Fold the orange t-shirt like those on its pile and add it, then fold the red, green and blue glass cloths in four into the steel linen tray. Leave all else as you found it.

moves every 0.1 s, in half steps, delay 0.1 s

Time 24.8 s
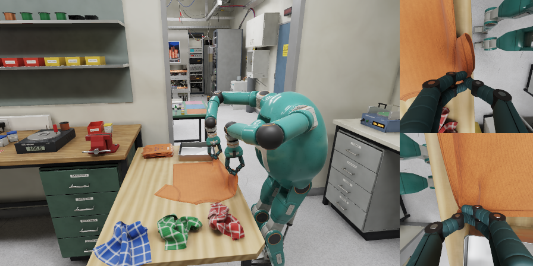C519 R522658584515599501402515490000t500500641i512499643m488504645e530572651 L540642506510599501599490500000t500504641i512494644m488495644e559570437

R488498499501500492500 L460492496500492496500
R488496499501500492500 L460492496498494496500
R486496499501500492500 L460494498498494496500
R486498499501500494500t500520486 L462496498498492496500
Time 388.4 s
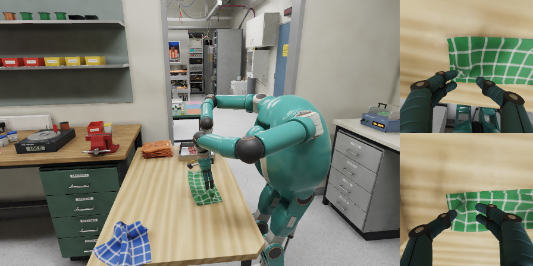C519 R506649547497600498520499402034t500474646i512525647m488525647e516573620 L505648488513599501481502598034t500526646i512475647m488475647e540578428

R504504470497500506500 L469504522
R504504470497500506500 L473504522497500504500
R506504471497500504500 L474504527
R504504470497500504500 L478504527
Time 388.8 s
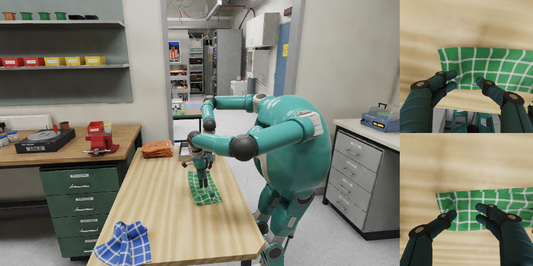C519 R507650541493600497520498402034t500474646i512525647m488525647e515575616 L499648492512599501481502598034t500526646i512475647m488475647e536579435

R505506466 L480506529
R507508463500500502500 L481508534
R508510461 L480510538
R506512458e490506456 L480512542
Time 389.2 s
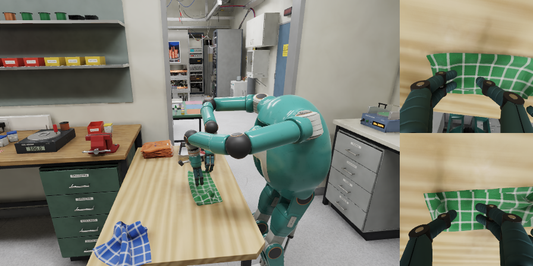C519 R508651533490599495520497402034t500474646i512525647m488525647e513577609 L494650499511599500481503598034t500526646i512475647m488475646e533580442

R506516458 L482514544
R508516459 L484516544
R507516463 L484516538
R505516466 L487516533
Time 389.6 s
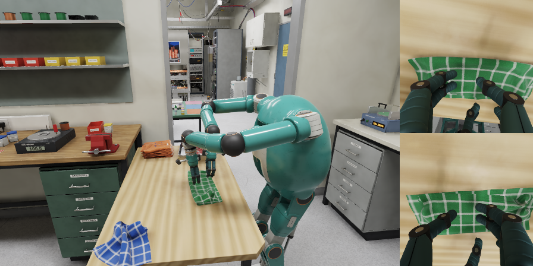C519 R510654524490599496520498402034t500474646i512525647m488525647e511579600 L490653508511599500481503598034t500526646i512475647m488475646e530583452

R504518474 L492518525
R502518484 L495518518
R501518494 L497518508
R500516498 L500516502
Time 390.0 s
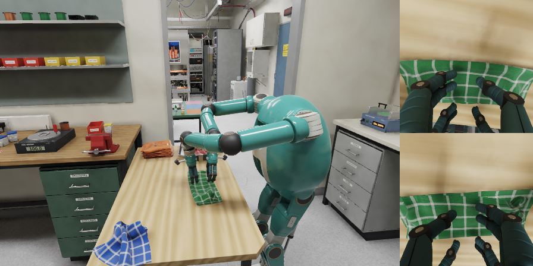C519 R510658519490599496520498402034t500474646i512525647m488525647e511582594 L488656514511599500481503598034t500526646i512475647m488475646e529585459

R500518500 L500518500
R500518500 L500518500
R500518500 L500518500
R500518500 L500518500
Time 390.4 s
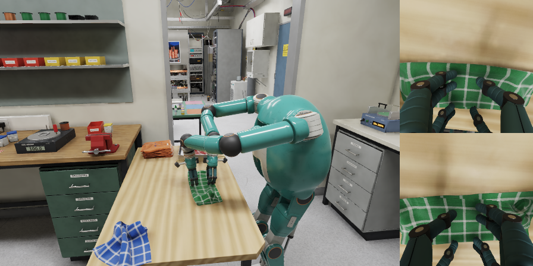C519 R510661519490599495520498402034t500474646i512525647m488525647e511585594 L488660514511599500481503598034t500526646i512475647m488475646e529587460

R500518500 L500520500
R500518500 L500520500
R500512500 L500512500
hold
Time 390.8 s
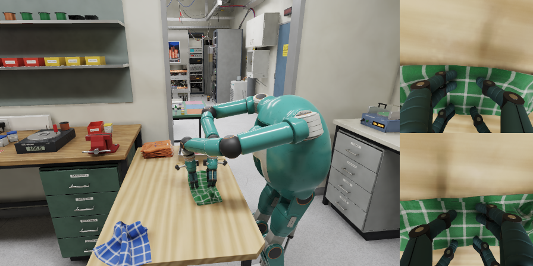C519 R510665519490599495520497402034t500474646i512525647m488525647e512587593 L488664514511599500481502598034t500526646i512475647m488475646e529589461

Ri500501500
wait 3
Rm500499500 Lt500498500i500502500m500502500
Rt500506499i500496500m500495499 Lt500494498i500504499m500505499
Rt500511497i500492498m500491497 Lt500487496i500509498m500510497
Rt500515495i500489497m500488496 Lt500483494i500513497m500513496
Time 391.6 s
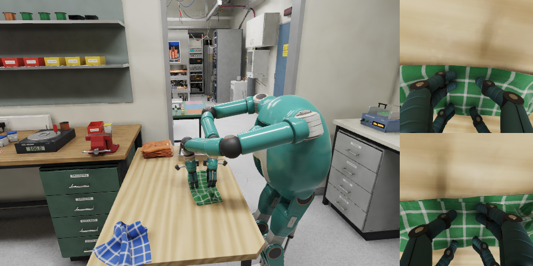C519 R510665519490599496520498402032t500475645i512524646m488524647e511587593 L487664514511599499481503598031t500524645i512476646m488477646e529589461

Rt500513496i500489497m500489497 L500504500t500485495i500513497m500512497
Rt500507498i500493499 Li500510498m500508498
R500502502t500502500m500497500 L500502500t500497501i500504500m500504500
Rt500499501i500499501m500500501 Lt500502503i500500502m500500502
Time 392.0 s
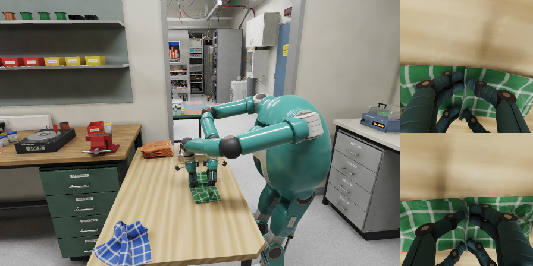C519 R510666519490599495520497402005t500490641i512513643m488511643e511587593 L488665514511599499481503598001t500507639i512489643m488490643e529590461

Lt500503503
Rt500500501m500500501 Li500499502m500499501
Rt500502500i500498500m500498500 Lt500502502
R500504500t500508497i500493498m500493498 L500504500i500498502m500499501
Rt500512495i500490497m500490496 Lt500500501i500500501m500501500
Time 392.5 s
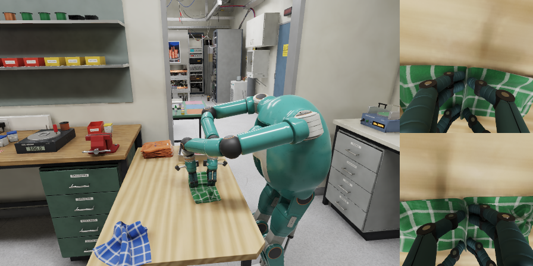C519 R510666519490599495520497402004t500490642i512511644m488510644e512587593 L488664514511599500481502598003t500510643i512490644m488489645e529589461

Rt500520489i500483493m500483492 L500506500t500493497i500505499m500507498
R500504500t500521488i500483492m500483492 Lt500485492i500512496m500513495
Rt500521487i500483492m500483492 Lt500477486i500519492m500519491
Rt500521487i500482492m500483492 Lt500476485i500519491m500519490
hold
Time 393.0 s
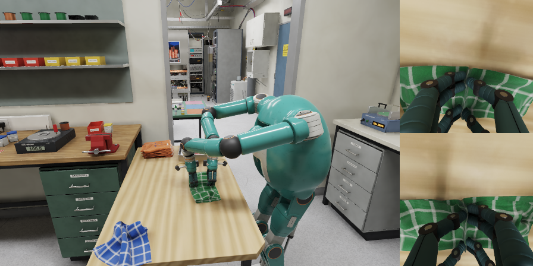C519 R510666519490599495520497402000t500493642i512508644m488507643e512587593 L488665514511599499481503598000t500508643i512492644m488492644e529589461

Rt500522487
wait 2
R500494500m500482492 L500496500
R502484500 L502484500
R502470498i500482491 L502470500
R502460498t500522487m500482491 L502460500
R502456500i500482491 L504458501
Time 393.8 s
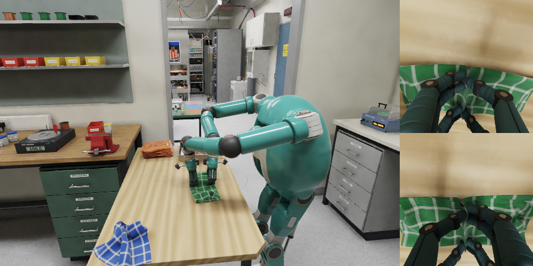C519 R511664519490599495520497402000t500493642i512508644m488506644e511585594 L488662514511599499481503598000t500508643i512492644m488492644e529588460

R504456501 L504458499
R504458501 L502458498
R502460498t500523486i500481491e498470500 L502462500
R502466500 L502466500
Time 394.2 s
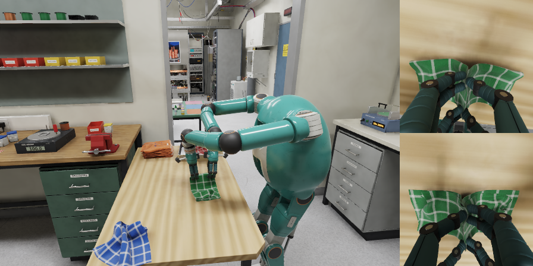C519 R511653519490599495520497402000t500493642i512508644m488506644e511580594 L489652514511599500481502598000t500508643i512492644m488492644e529583458

R502474500 L502474500
R502488500 L502488500
Rm500481490
R500500500
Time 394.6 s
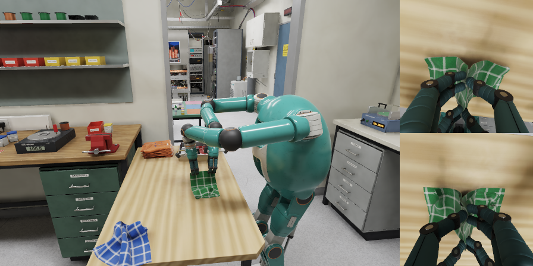C519 R512647519490599495520497402000t500493642i512508644m488506644e510576595 L489646514511599500481502598000t500508643i512492644m488492644e529579457

hold
R500496500 L500498500
R500482498 L500482500
R500464498500502500500 L500462500
R502456500 L502454500500502500500
